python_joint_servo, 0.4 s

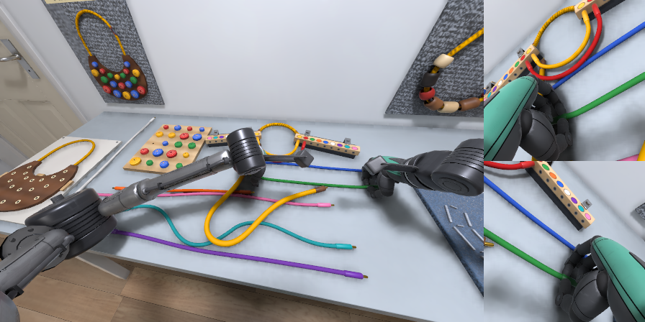R joints 60 68 -48 123 46 -71 51, 540 -241 -4, 1 0 -100, 100 1 1, 0, tips 17 38 105, 19 56 107, 6 45 63, -10 43 56, -22 41 51. L joints 70 31 -62 115 28 -96 67, 539 47 -5, 1 0 -100, -100 -4 -1, 0, tips 16 -38 104, 19 -55 106, 6 -44 63, -10 -43 56, -22 -41 51. Torso joints 125. Base. Head 10 27. Camera 217 17 379, 71 16 -69, 17 -98 -5
right.servo_j([1.040, 1.183, -0.842, 2.150, 0.811, -1.243, 0.886])
right.gripper.move(0.000)
right.move_thumb(0.017, 0.038, 0.105)
right.move_index(0.019, 0.056, 0.107)
right.move_middle(0.006, 0.045, 0.063)
right.move_ring(-0.010, 0.043, 0.056)
right.move_little(-0.022, 0.041, 0.051)
left.servo_j([1.224, 0.543, -1.084, 2.016, 0.484, -1.669, 1.167])
left.gripper.move(0.000)
left.move_thumb(0.016, -0.038, 0.104)
left.move_index(0.019, -0.055, 0.106)
left.move_middle(0.006, -0.044, 0.063)
left.move_ring(-0.010, -0.043, 0.056)
left.move_little(-0.022, -0.041, 0.051)
torso.move(0.125)
base.move(0.000, 0.000, 0.000)
head.move(0.178, 0.474)

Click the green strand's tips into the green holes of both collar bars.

right.servo_j([1.147, 1.126, -0.783, 2.134, 0.930, -1.333, 0.801])
right.move_thumb(0.021, 0.060, 0.090)
right.move_index(0.023, 0.035, 0.091)
right.move_middle(0.006, 0.045, 0.062)
right.move_ring(-0.010, 0.044, 0.056)
right.move_little(-0.021, 0.041, 0.051)
left.servo_j([1.302, 0.557, -0.999, 2.026, 0.605, -1.689, 1.076])
left.move_thumb(0.021, -0.059, 0.090)
left.move_index(0.024, -0.034, 0.091)
left.move_middle(0.007, -0.045, 0.063)
left.move_ring(-0.010, -0.044, 0.055)
left.move_little(-0.021, -0.041, 0.051)
head.move(0.179, 0.475)
